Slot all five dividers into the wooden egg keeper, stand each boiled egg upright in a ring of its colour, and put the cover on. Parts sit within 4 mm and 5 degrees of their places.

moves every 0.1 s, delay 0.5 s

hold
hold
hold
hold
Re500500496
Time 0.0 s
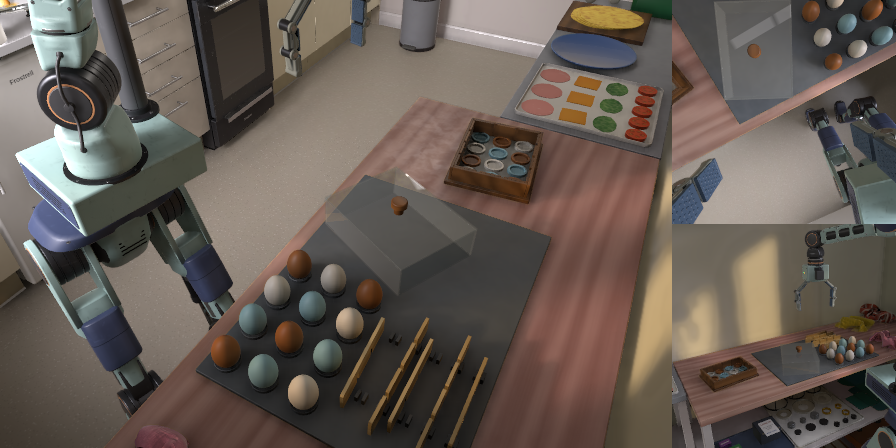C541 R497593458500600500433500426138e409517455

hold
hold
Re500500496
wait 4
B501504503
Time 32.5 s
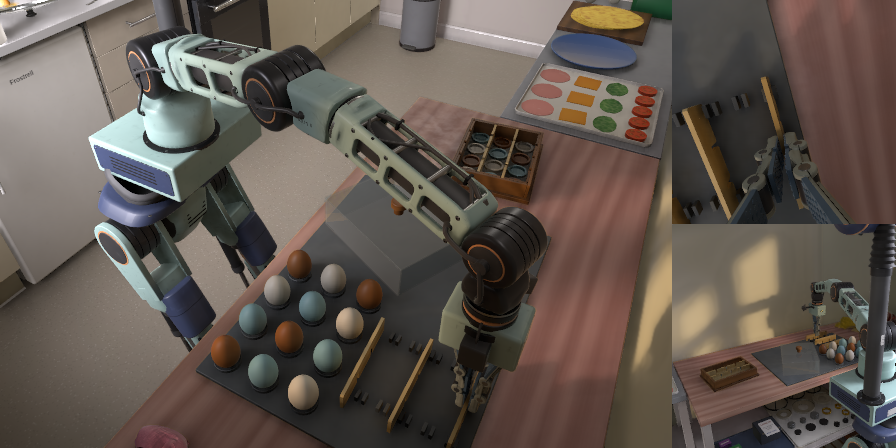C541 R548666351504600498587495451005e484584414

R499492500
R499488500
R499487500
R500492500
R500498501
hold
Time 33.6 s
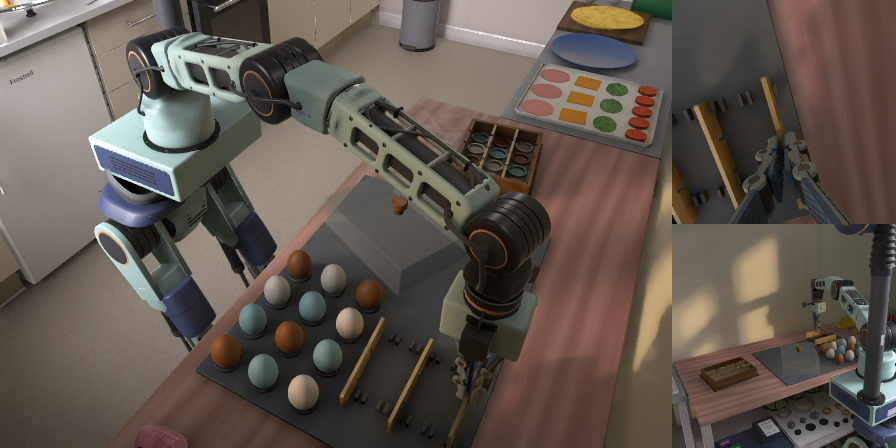C541 R548661351504600498587495451004e483581415

R513480546501512500500
R515485550501514500500
R515490552501515500500e506470533
R515492553501515500500
R515494552501514500500
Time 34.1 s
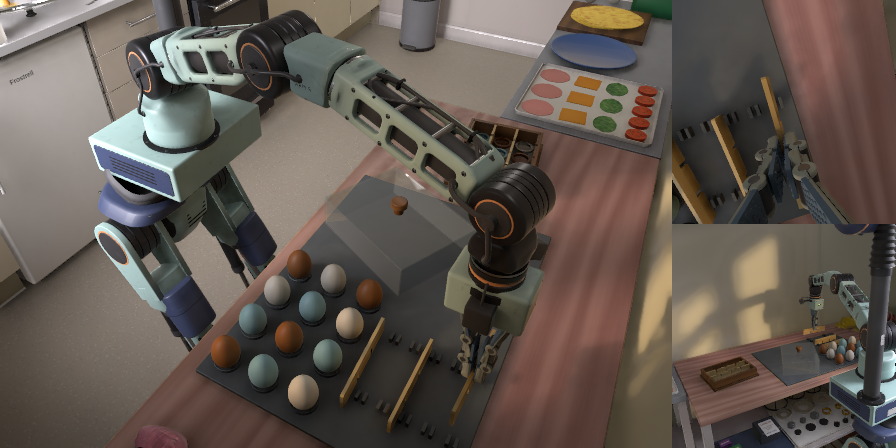C541 R550654358505600497584495445004e483574418

R515495551501514500500
R516497552501514500500
R516498553501514500500
R516498553502515500500
R516498553502515500500
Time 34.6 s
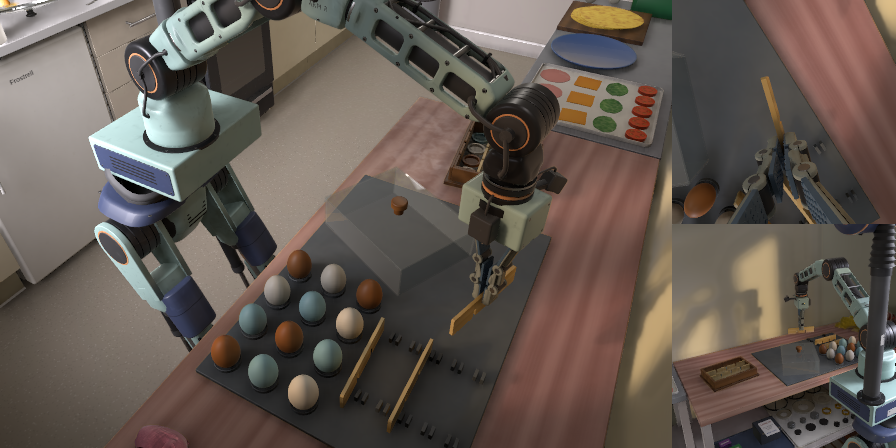C541 R558647389504600497564495423004e485553438

R516498552501514499500
R515499552501514499500
R515499552501515500500
R516499552501515500500
R516499554501514500500
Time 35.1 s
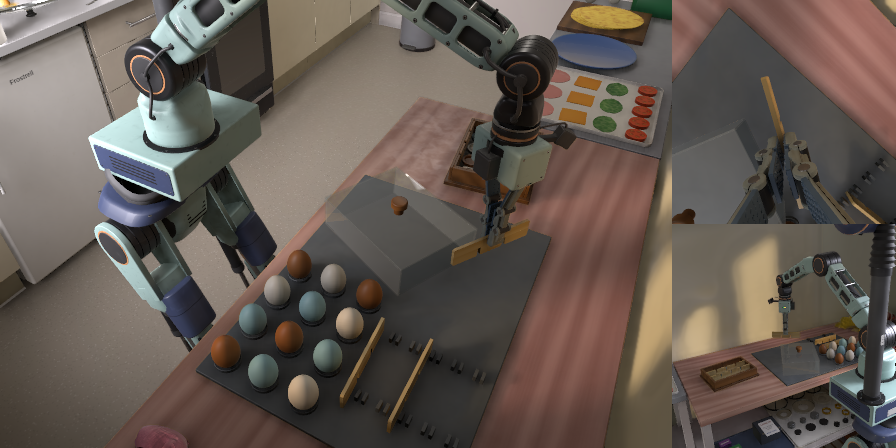C541 R566646415504600498543497410004e488548451

R516499553501514499500
R516500552501515499500
R516501552502515499500
R516502552501514499500e509510528
R516502553501514500500e510514530
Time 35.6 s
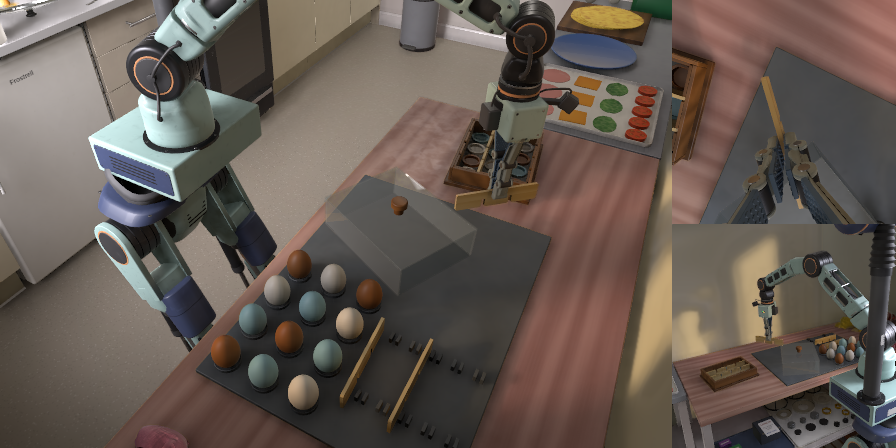C541 R574645444504600498516498401004e491546465

R515505553501514500500
R516507551501515499500
R515510549501514499500
R514513546501512499500
R510515531501509499500
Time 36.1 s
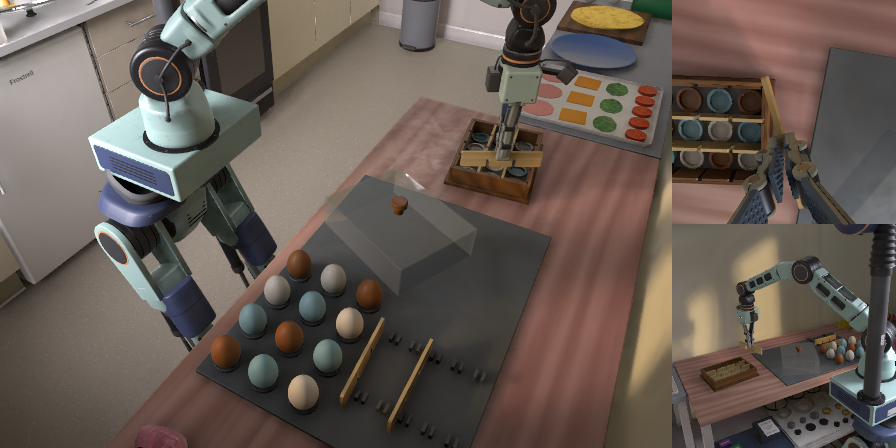C541 R583646476504600499486499401004e496551483

R505514516501505499500
R502508505
hold
hold
hold
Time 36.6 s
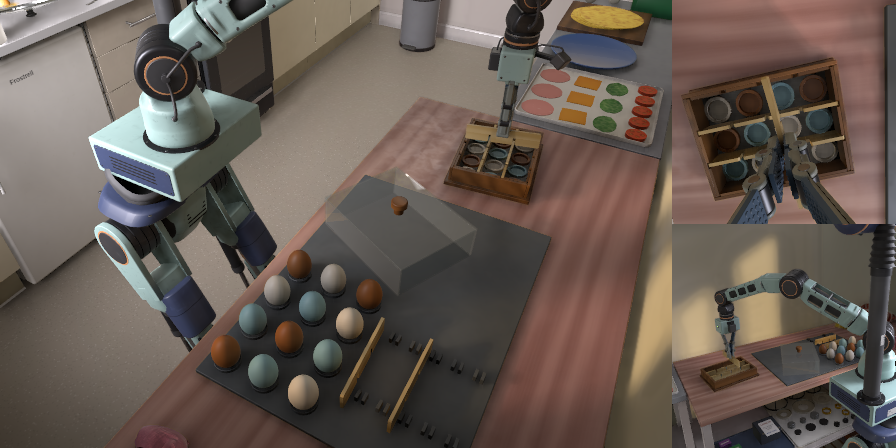C541 R590651500504600499464500407004e501560494

hold
R500504500
R501507500499500501500
R501507501
R501504501
R500502501500500499500
R500502502
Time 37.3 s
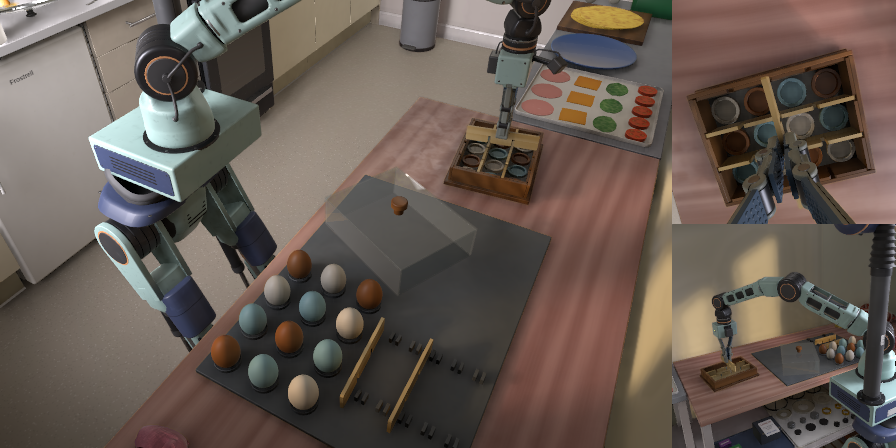C541 R591654502505600499462501408004e502563496

R499502502
R499503501500500501500
R499503501501501502500
R500503500502501503500
R500502499502500503500
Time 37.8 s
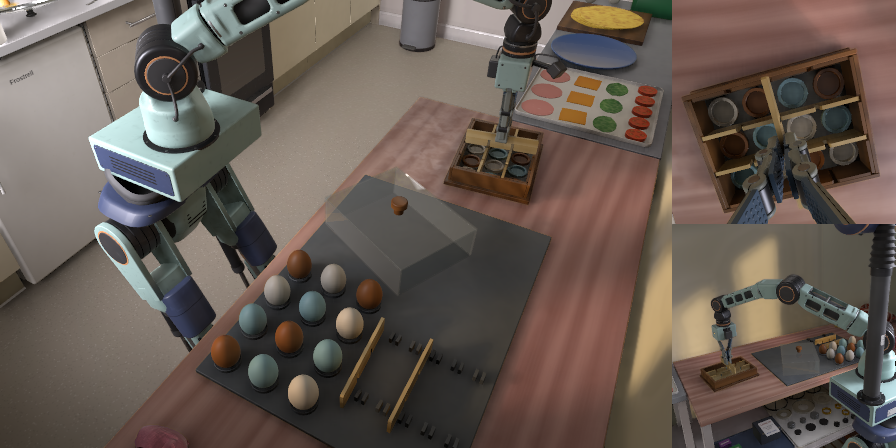C541 R591657503504600499462500408004e503565496

R500501498
R500502498500500501500
R500503499
R501506500
R501509500
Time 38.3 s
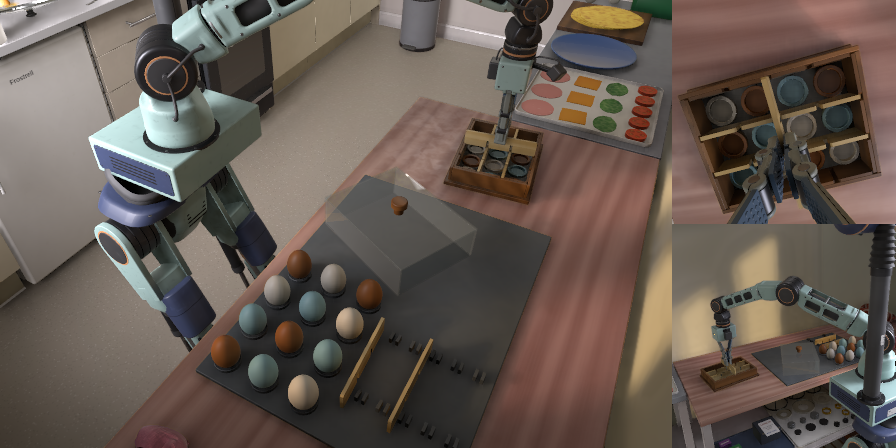C541 R591658503502600499461500408004e505568496

R501513501
R500515501
R500516501
R500518500
R500512500
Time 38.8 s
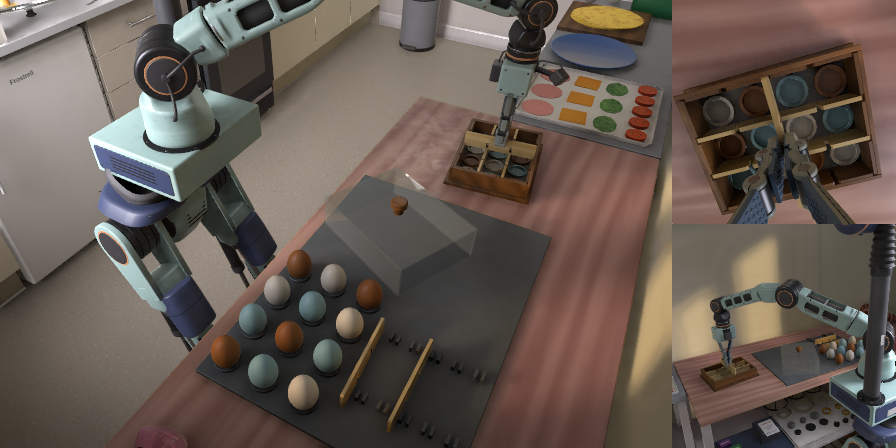C541 R591660503500600500461500408004e506571495

hold
hold
R500503500
R500502500500500500512
hold
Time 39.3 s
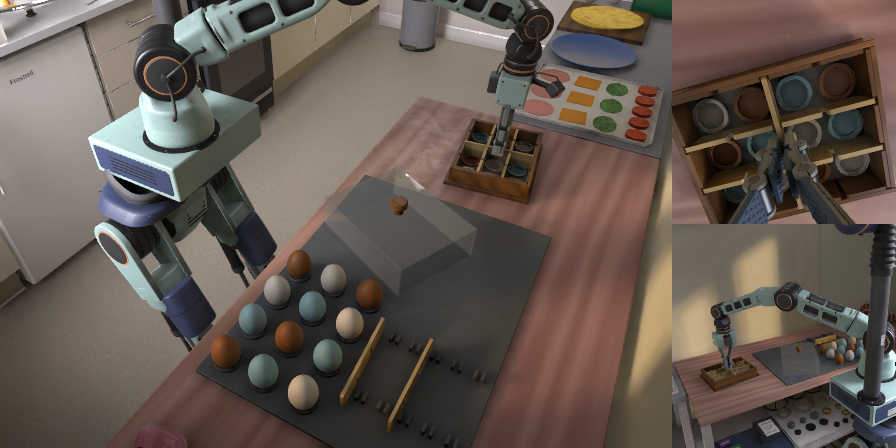C541 R591666503499600500461500408004e507573495

hold
hold
R500497500
R501491500
R499483498500501500500
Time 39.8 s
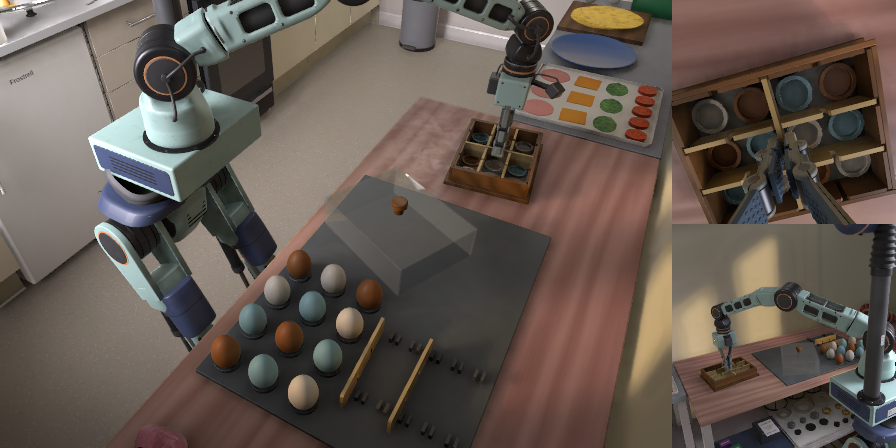C541 R591666503499600501461500408007e507573495

R493475485500505500500
R487472470500510500500
R482478458500514500500
R479487453500516501500
R478492451500516501500
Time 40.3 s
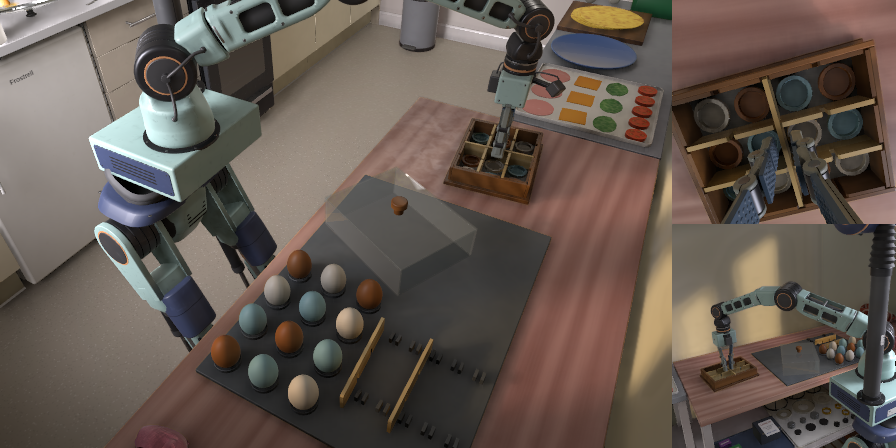C541 R591664503500600500461500408018e507572495

R477494450500517500500
R477496449500517500500
R478497450500517501500
R478499450499517501500
R478499450499517500500
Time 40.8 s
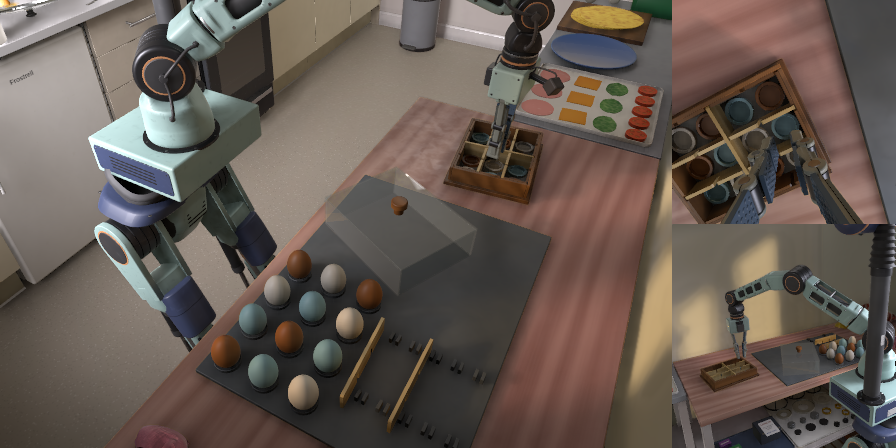C541 R583653483500600501441500419018e500557489

R477499450500517500500e493493486
R477500449500516501500
R478500450499516501500
R478500449499517500500
R477500450500517500500
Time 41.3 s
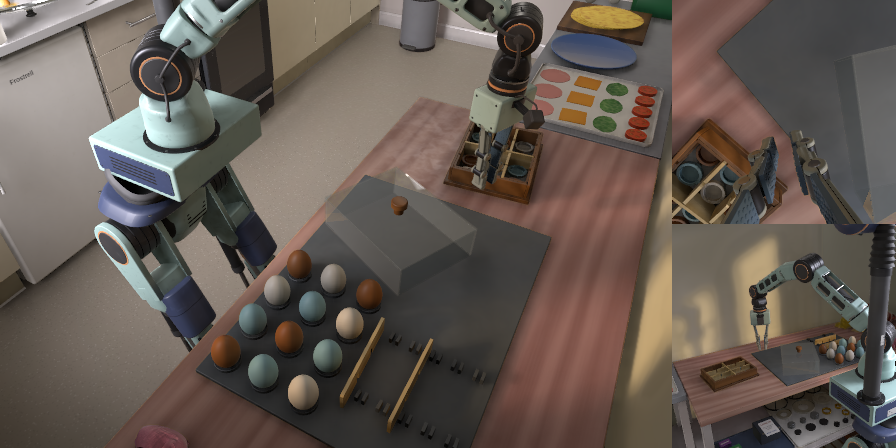C541 R571651455500600501418500442018e494548479

R477500449500517500500
R477501449500517500500
R478501450499517500500
R478501450499517500500
R478501449500517500500
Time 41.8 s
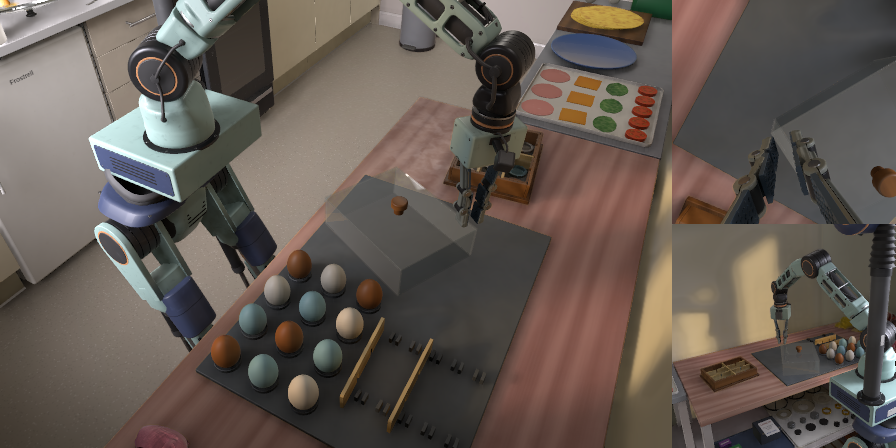C541 R559651427500600500404500471018e490545470

R478502450500517500500
R478503450499517500500
R478504450499517500500
R477504449499517500500
R478507452500516500500
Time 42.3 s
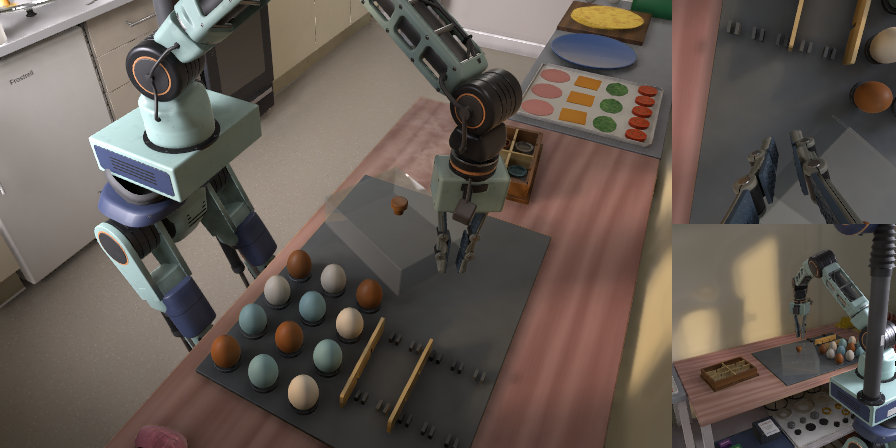C541 R545651396500600501400500507018e489548454

R481509456500515500500
R486511469499510500500
R492510482499506500500
R497506493
hold
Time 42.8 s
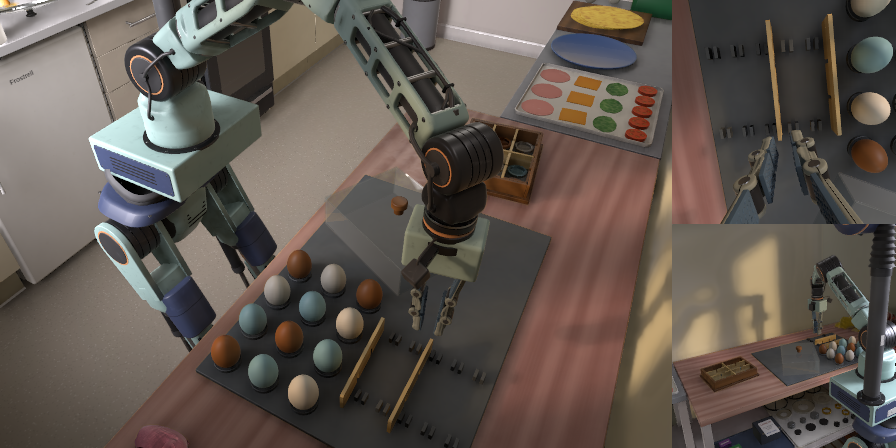C541 R535653371500600500407500535018e488554442

hold
hold
R500507499
R500513499
R500517499
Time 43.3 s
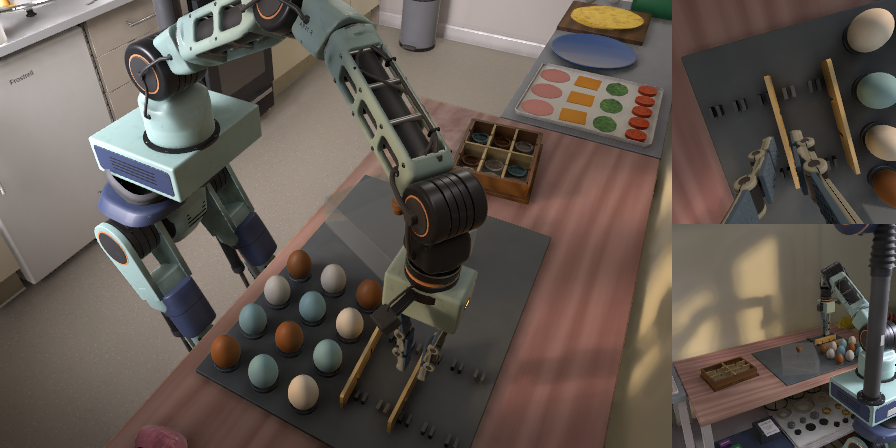C541 R529658359500600500412500548018e488562432

R500516500e506508500
R500512500
R501508500
hold
hold
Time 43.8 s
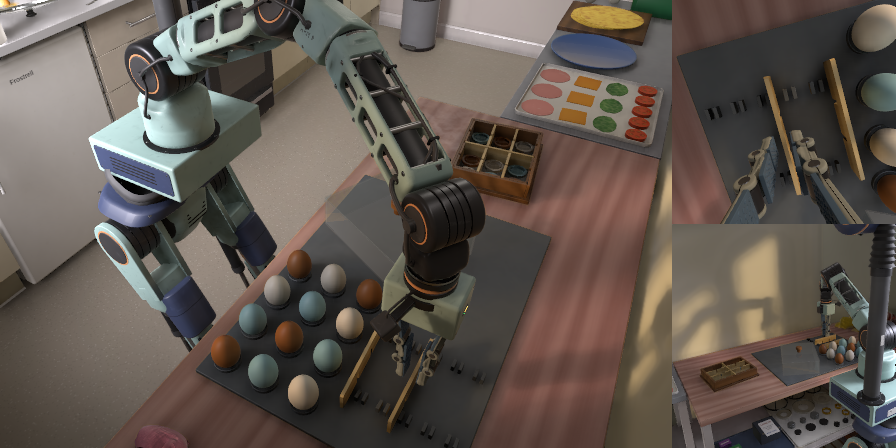C541 R529661359500600500412500548018e488563431

R500499500500500500482
R500500500
hold
hold
hold
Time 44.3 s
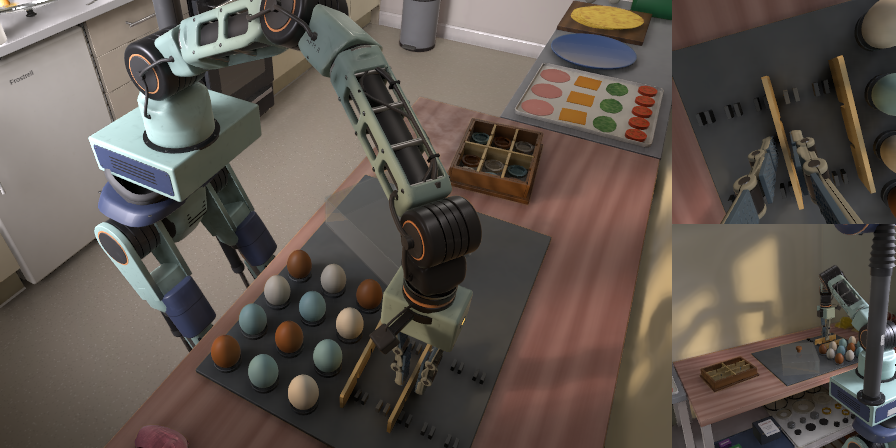C541 R529666359500600500412500548018e490566431

hold
hold
hold
R500492500
R501483502
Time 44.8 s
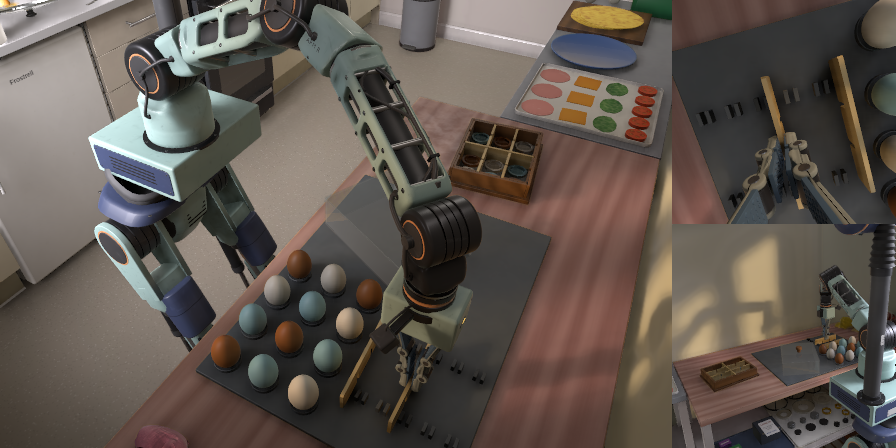C541 R529666359500600500412500548004e490566431

R505472511500496500500
R509467523500492500500
R515469534499488500500
R518477541500485500500
R520485545500484501500
R520489546500483501500
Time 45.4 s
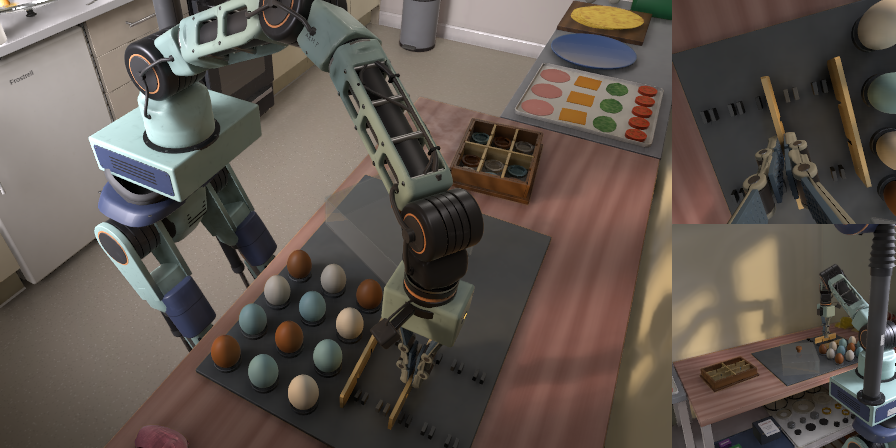C541 R530663359500600500412500548004e489564432

R521491548500482500500
R521493547500483500500
R521495547500483500500
R522497549500482500500
R521498547500483500500
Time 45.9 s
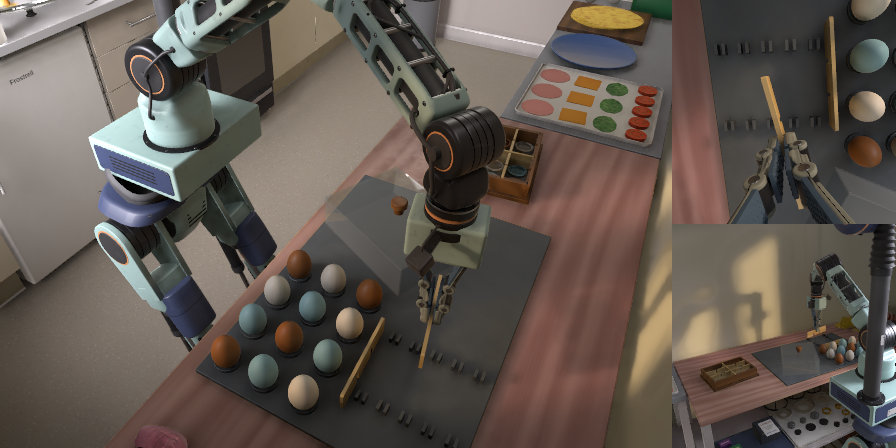C541 R537649377500600499404501526004e488551446

R521498547500483500500
R521499547500483500500
R521500548500483500500
R521499547500483499500e502499521
R522499548500482499500
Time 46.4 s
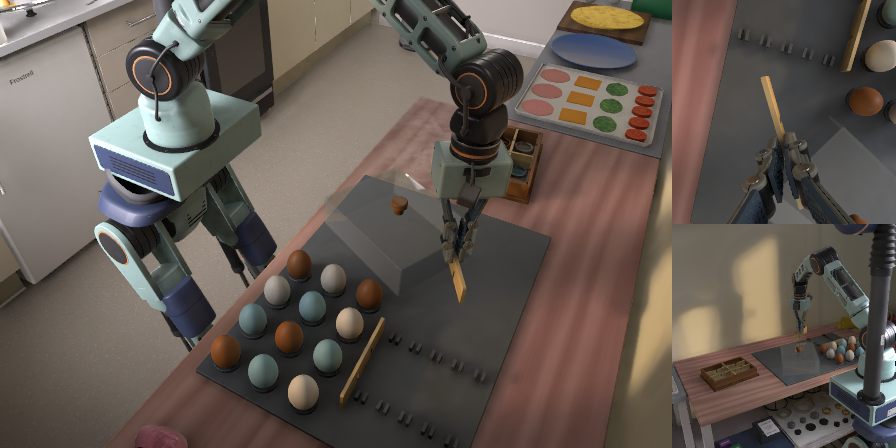C541 R549645404501600498400501492004e487543460

R522500549500482500500
R522501548500482500500
R521501548500483499500
R520502547500483499500
R521503547499483500500
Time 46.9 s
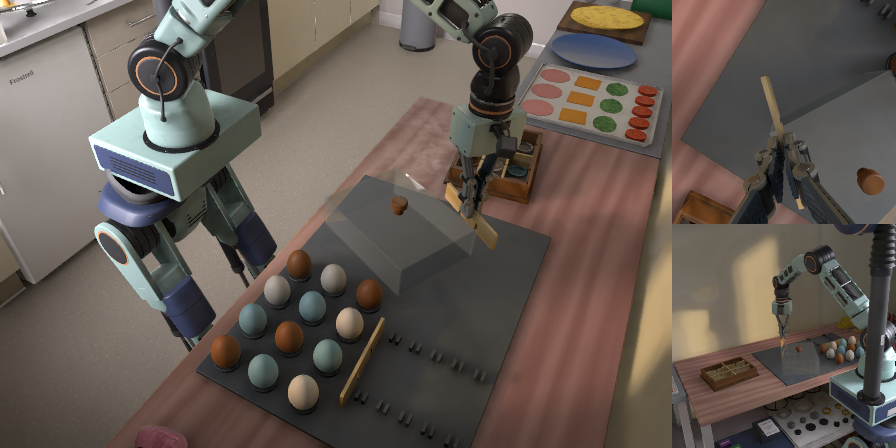C541 R560645430502600498408501461004e487541471

R522504547499483500500
R522505548500482499500
R520507547500482499500
R519510544500484499500
R518514539500486499500
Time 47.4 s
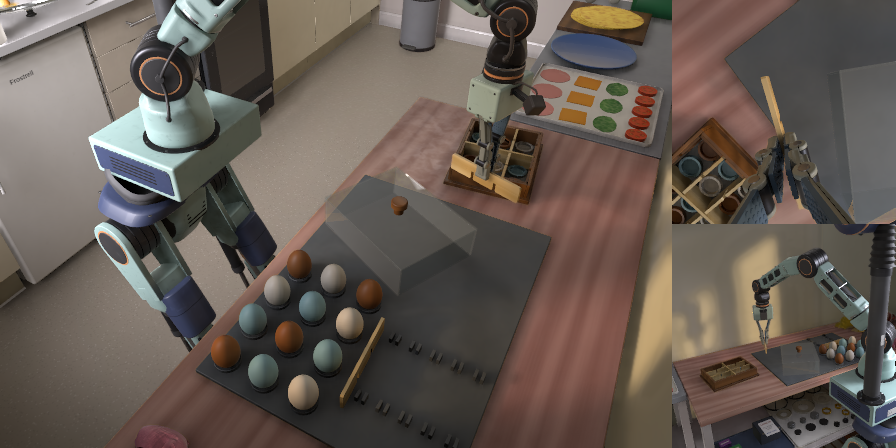C541 R572645457504600498427501432004e490543480

R512515527500490500500
R506514514500495500500
R502508505
hold
hold
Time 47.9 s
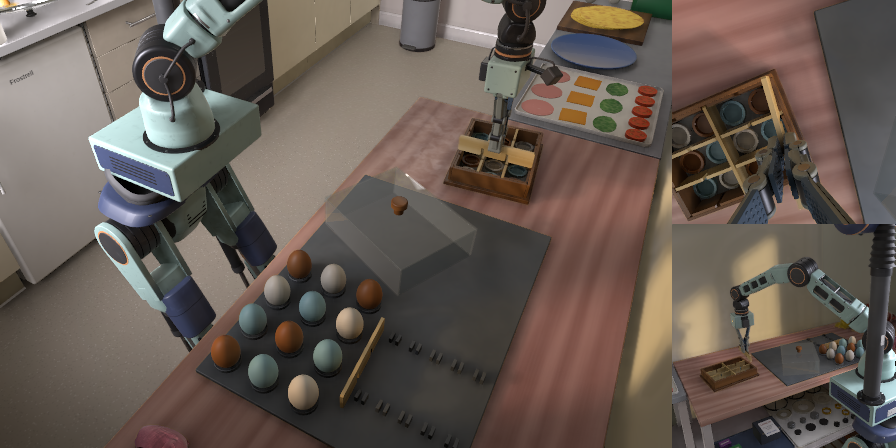C541 R584649485505600498455500411004e497553490

hold
hold
R501503499
R502506499
R502507500
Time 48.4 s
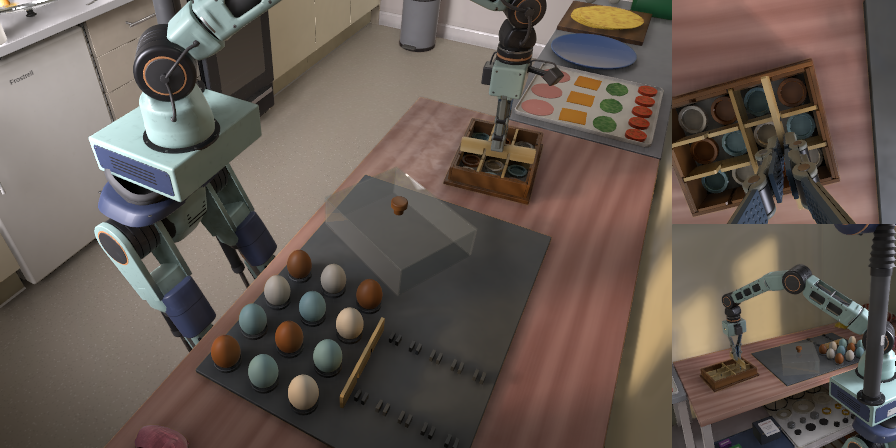C541 R586654491505600498461500408004e499556491

R501505500500500499500
R500503501
R500502502
R499502502
R498502501500500501500
R498503501501500503500
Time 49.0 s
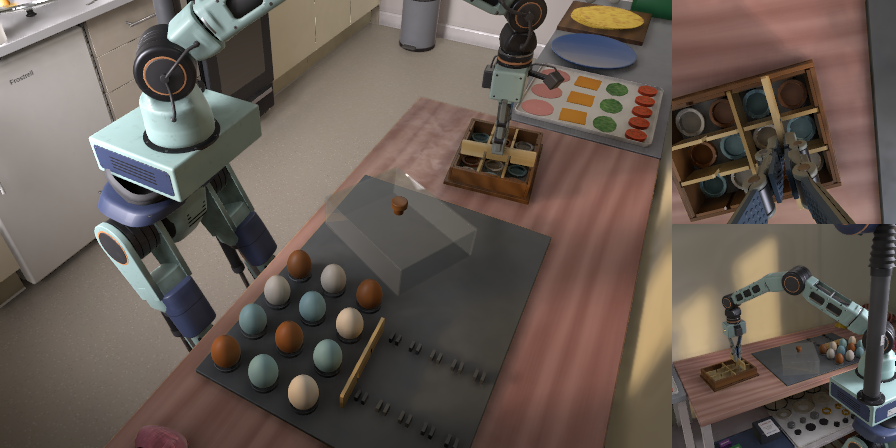C541 R587656491505600498461500408004e500558491

R499504500502500504500
hold
R500503499501500502500
R500503498
R501504498
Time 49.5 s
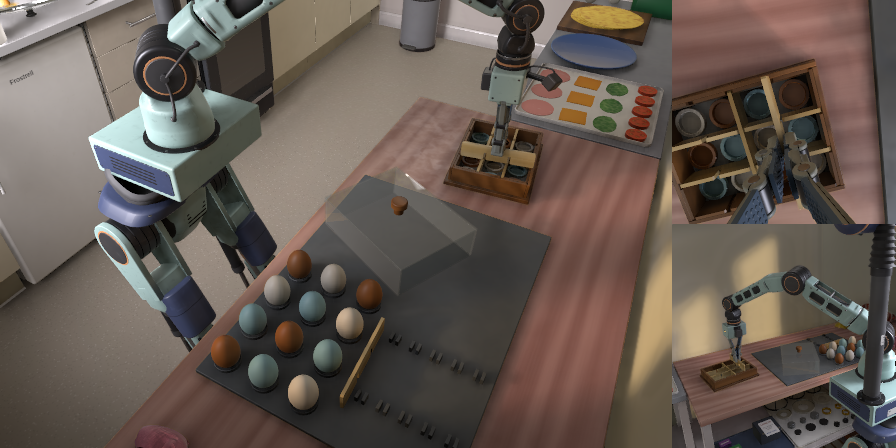C541 R587657491506600498461500408004e500558491

R501508499
R502513499
R502518499
R502521499
R502522499
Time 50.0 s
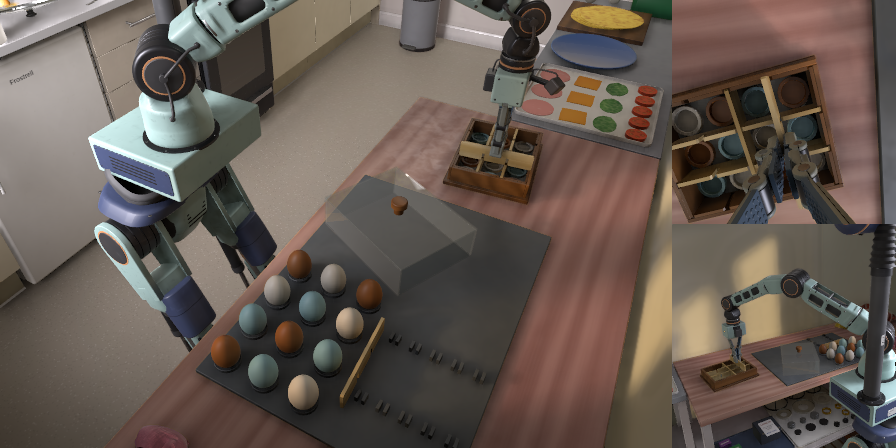C541 R586658491501600500461500408004e502560490

R502525499
R502526499
hold
hold
R501513499500500501500
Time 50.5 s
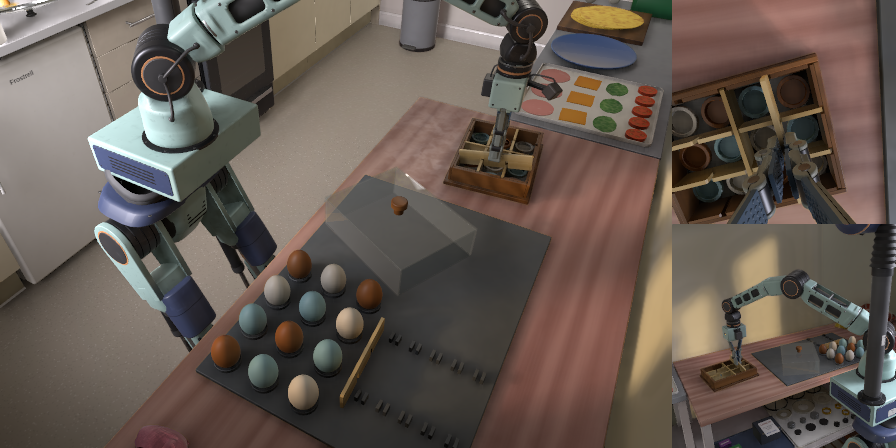C541 R586661491502600500461500408004e503562490

R500502500500500500500
R500498500500500501500
R500496500501500503500
R500495500501500504500
R500495500502500504500
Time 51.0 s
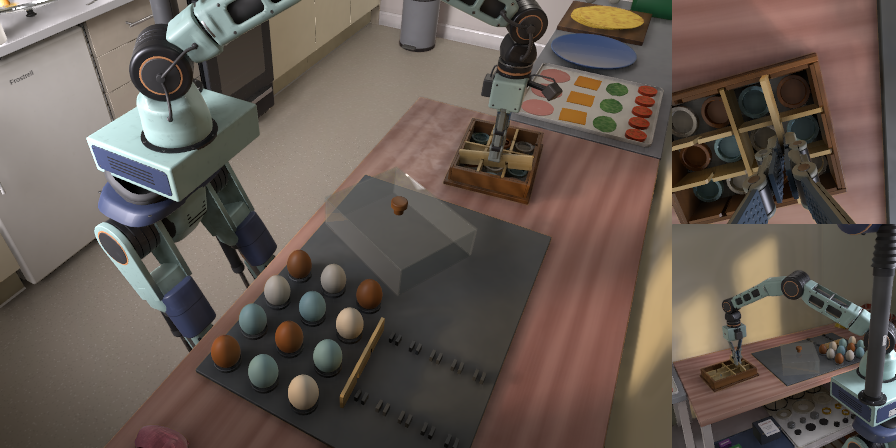C541 R586661491502600500461501408004e503563490

R500495500502500504500
R500496500501500503500
R500498500500500502500
hold
hold
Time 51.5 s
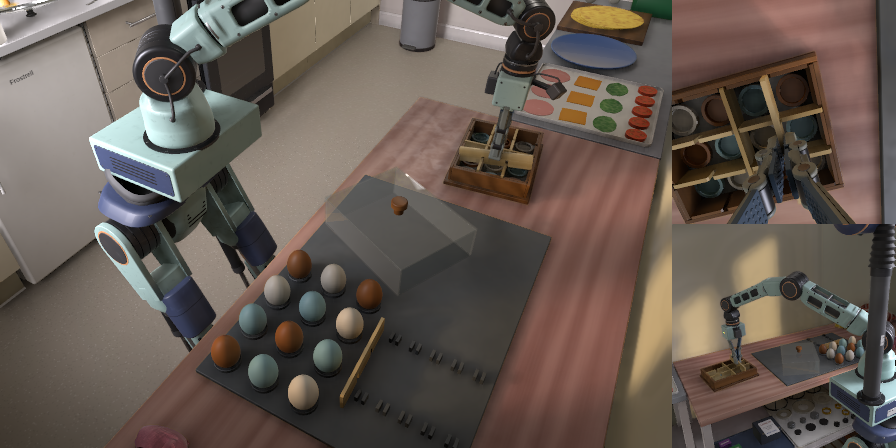C541 R586659491497600502461500408004e504564489

R500500500501501502500
R500501501501500503500
R500502501501500504500
R500502501502500503500
R500502500502500502500
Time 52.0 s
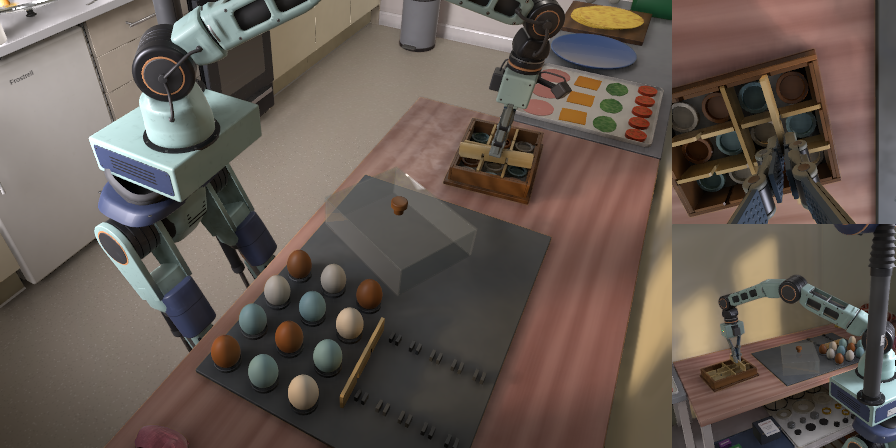C541 R586658491493600502461500408004e505567488

R499502499501500502500
R500504499
R500505500501500502500
R500505500
R501506501
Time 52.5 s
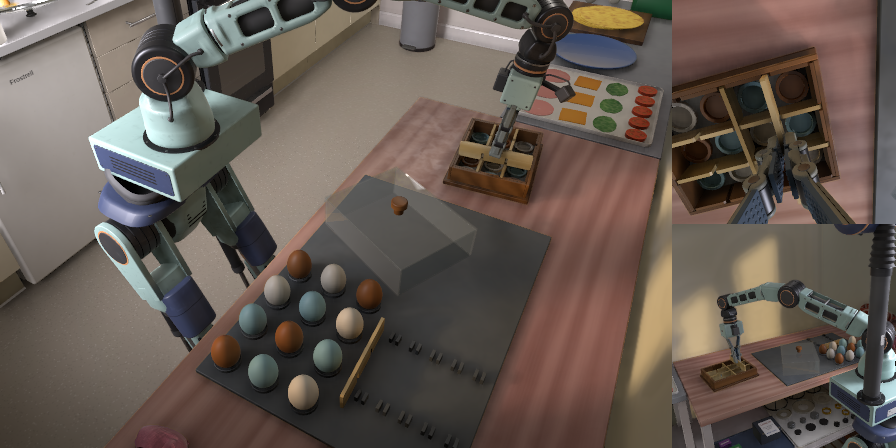C541 R586658491489599505461500408004e508572486

hold
hold
hold
R500506500
R499510500
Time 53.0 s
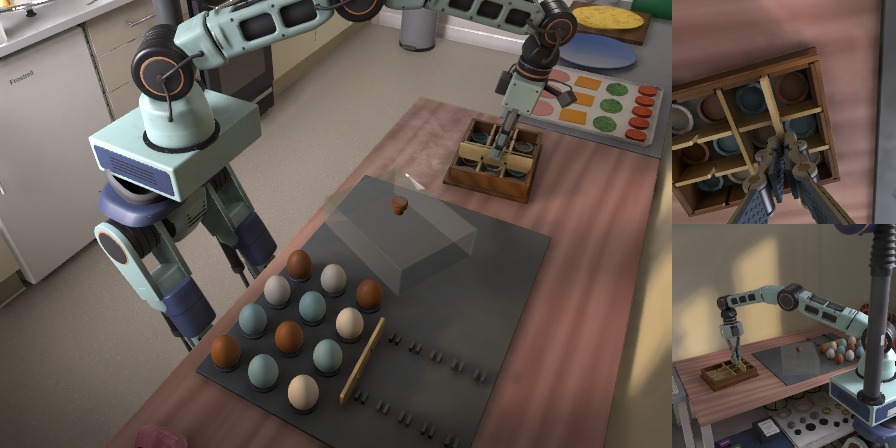C541 R587660491486599505461500408004e509576486

R499512500
R500512500
R500516501
R500514501500500499500
R500508500
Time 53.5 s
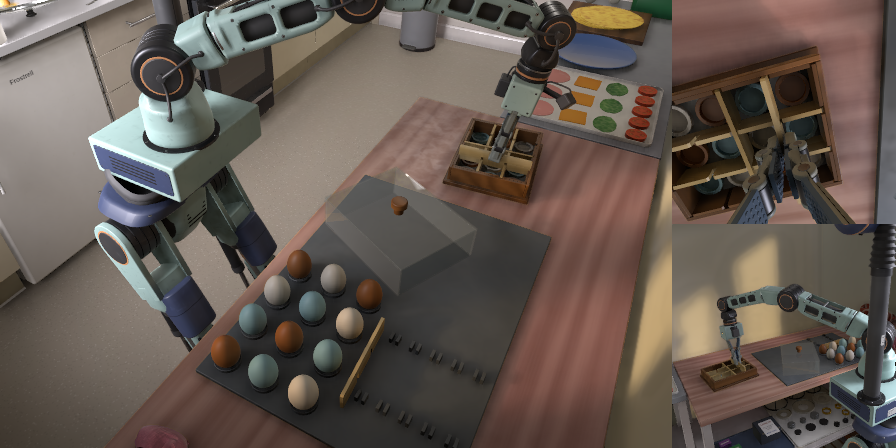C541 R587661491486599505461500408004e510576486

R500507500
hold
hold
R500505501
R500502501500500500512
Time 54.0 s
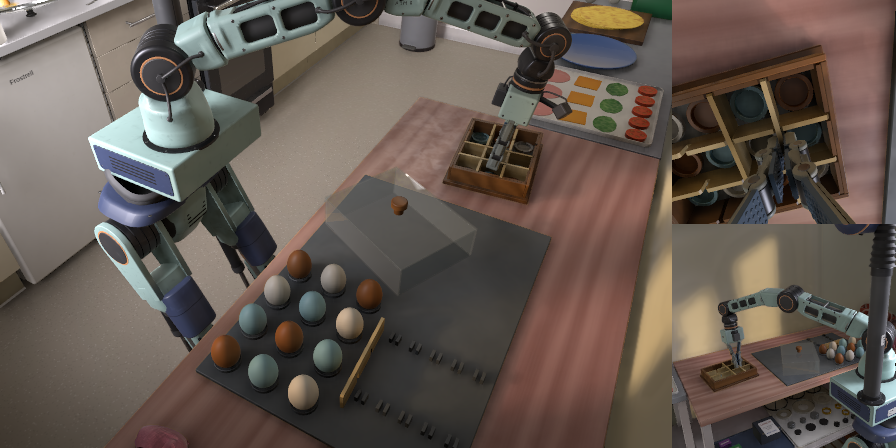C541 R586666491487599506461500408004e510577486

hold
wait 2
R500498499
R500491499
R499482497500501500500
R492475487499505500500
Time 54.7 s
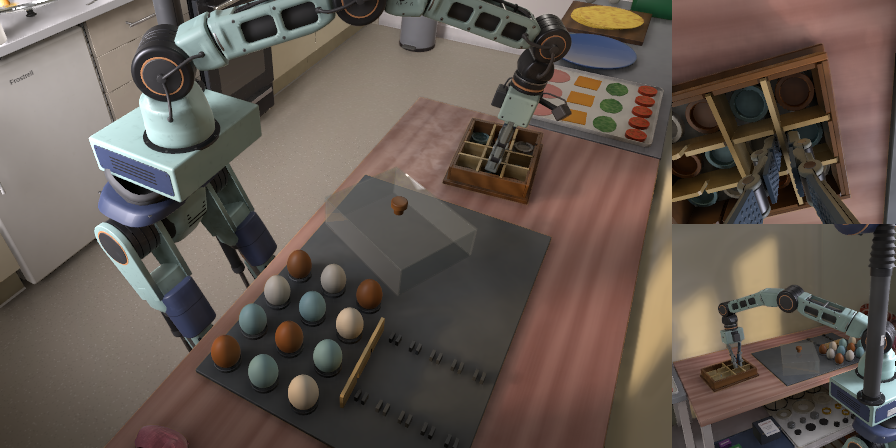C541 R586667491487599506461500408018e510577486

R484472474499510500496
R476476462499514500500
R472484456498517500500e479462490
R471490453498518500500e479466490
R471493454498518500500e481472488
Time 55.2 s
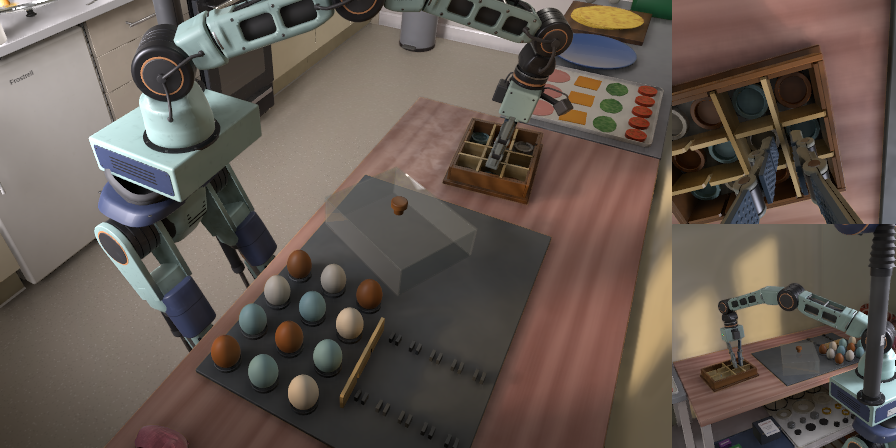C541 R586663491487599506460501408018e509575485

R471495453498518500500e482477486
R471496452498518500500e483480486
R470496453498517500500e484483487
R470497453498517500500e486486487
R471498453498518500500
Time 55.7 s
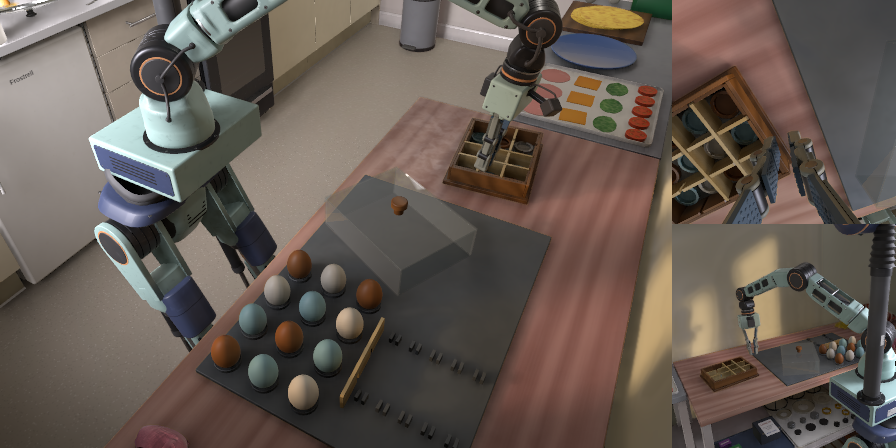C541 R572651468490599507435499424014e497551478

R471499452498518500500
R471499453498518500500
R472499454498518499500
R471499453498518499500
R470499452498518500500
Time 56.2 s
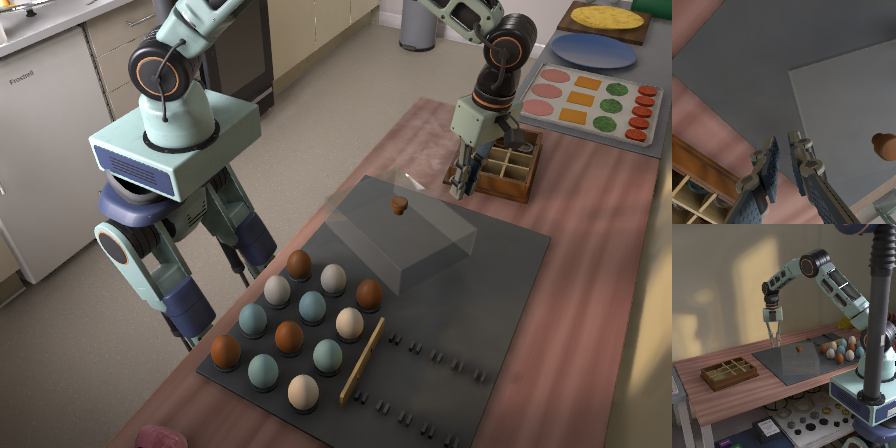C541 R558650445493600506415497447014e489543472

R471500453498517500500
R471501453498517500500
R471502453498518500500
R472502453498518500500
R471504453498518499500
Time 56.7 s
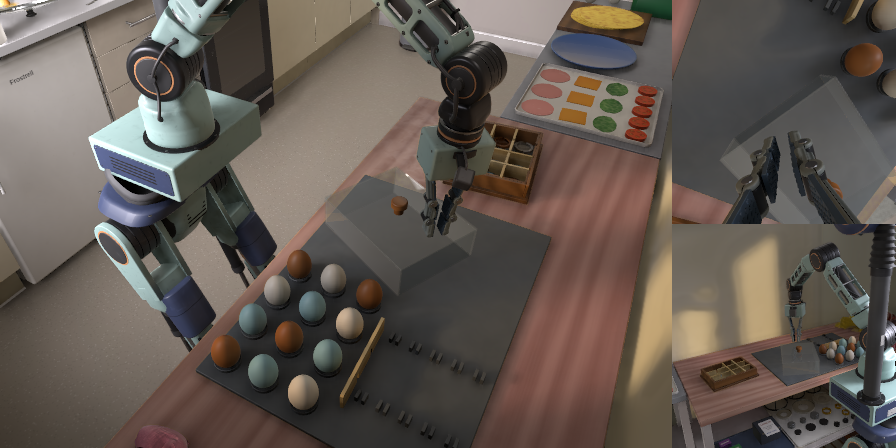C541 R542649418497600505402498480014e483539463

R471506454498518499500e501509480
R472510455498517500500
R476514460498515500500
R483515473498510500500
R491514485498505500500
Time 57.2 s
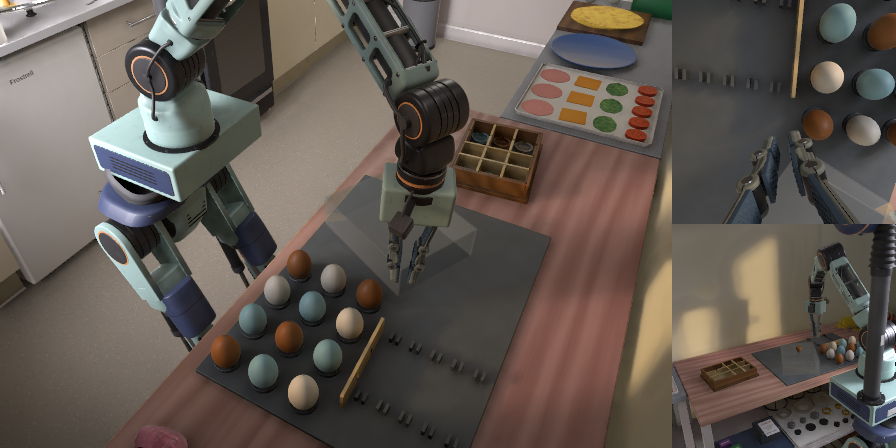C541 R527649392498600503401498514014e481540453

R497509495499502500500
hold
hold
hold
R501506500
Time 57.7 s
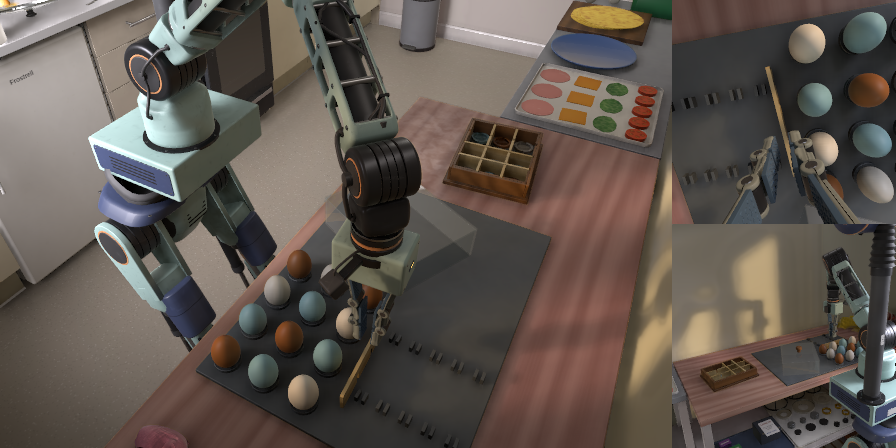C541 R513656369500600501410499543014e482547440

R500513499
R500517500
R500516500
R500511500
R500507500
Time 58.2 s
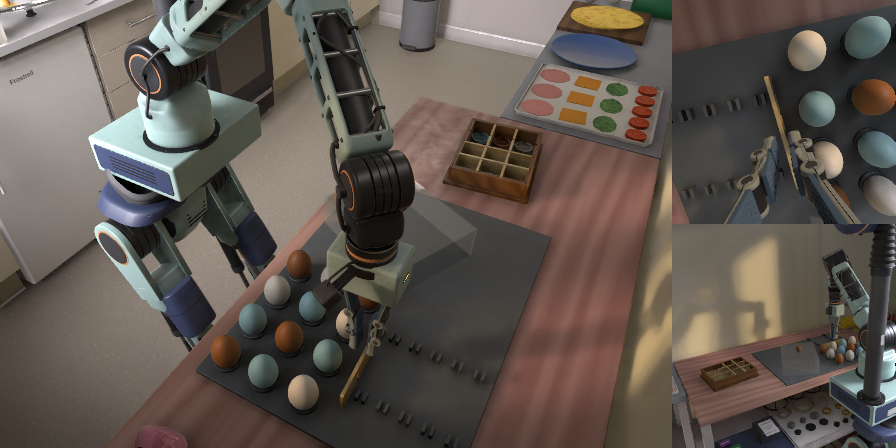C541 R512658368500600500410500544014e482548440

R500503500
R500501500
hold
R500500500500500500486
hold
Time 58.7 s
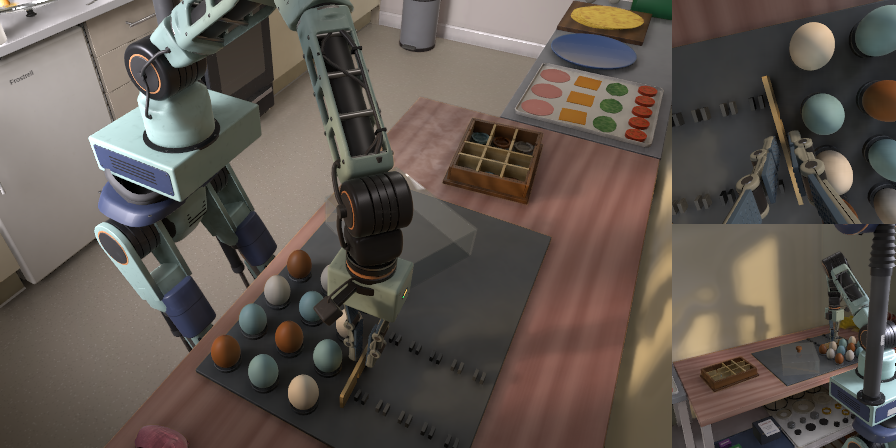C541 R512665368500600500410500544014e484551438

hold
hold
hold
hold
hold
